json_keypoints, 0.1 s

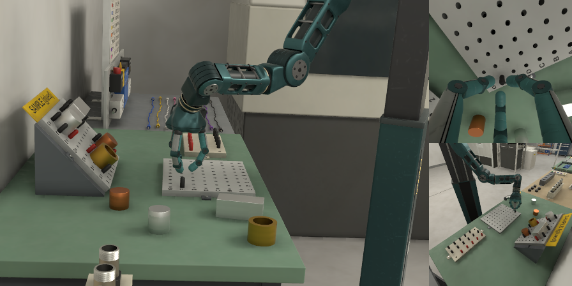R 371 356 71, 0 1 -100, -85 53 0, 23, tips 0 -20 152, 17 10 152, -17 10 152. Base. Camera -237 1686 499, 36 -90 -24, -92 -38 6
{"arm": {"points": [371.0, 355.8, 191.4, 389.5, 345.2, 71.4, 353.4, 367.7, 71.4], "thumb": [0.0, -19.6, 152.1], "index": [17.2, 9.9, 152.2], "middle": [-16.7, 9.6, 151.8]}, "base": [0.0, 0.0, 0.000]}

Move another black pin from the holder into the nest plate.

{"arm": {"points": [384.1, 305.3, 198.6, 402.7, 293.8, 78.6, 365.7, 316.9, 78.6], "thumb": [0.0, -19.2, 152.2], "index": [17.0, 10.1, 152.6], "middle": [-17.3, 9.7, 152.3]}, "base": [0.2, 0.0, -0.001]}
